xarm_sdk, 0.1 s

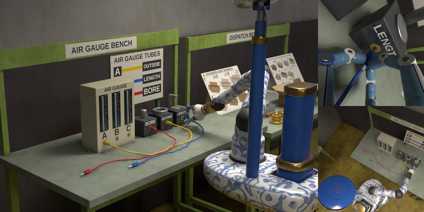R 658 -311 911, 87 -5 -48, 19 -88 44, 9, tips 0 -18 133, 3 2 128, -14 8 134. Base. Camera -986 1685 1671, 66 -71 -26, -73 -68 0
arm.set_servo_cartesian([658.2, -311.2, 911.1, 137.6, -49.0, 47.0])
arm.set_gripper_position(53)
arm.move_thumb(0.0, -17.8, 133.2)
arm.move_index(2.9, 1.6, 127.6)
arm.move_middle(-14.4, 7.5, 133.5)
base.move(0.0, 0.0, 0.0)

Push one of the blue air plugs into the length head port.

arm.set_servo_cartesian([664.6, -310.8, 911.9, 137.5, -49.1, 47.0])
arm.set_gripper_position(49)
arm.move_thumb(0.0, 4.3, 115.6)
arm.move_index(-14.1, -8.4, 111.6)
arm.move_middle(12.2, -8.8, 105.0)
base.move(-0.1, 0.0, 0.0)
